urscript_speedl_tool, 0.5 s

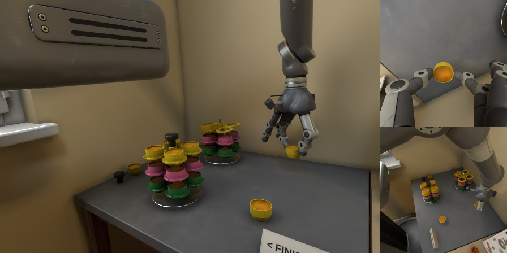R 302 229 665, 0 100 0, -28 0 96, 43, tips 0 -35 176, 30 107 171, 0 31 178, -30 110 169. Camera 324, -2 22 98, 100 8 0

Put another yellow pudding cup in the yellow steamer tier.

speedl(in_tool([0.054, 0.114, -0.198, 0.00, 0.00, -0.52]), a=5)
rq_move(209)
set_thumb([0.000, 0.000, 0.000])
set_index([0.000, -0.020, 0.010])
set_middle([0.000, 0.000, 0.000])
set_ring([0.000, -0.015, 0.008])
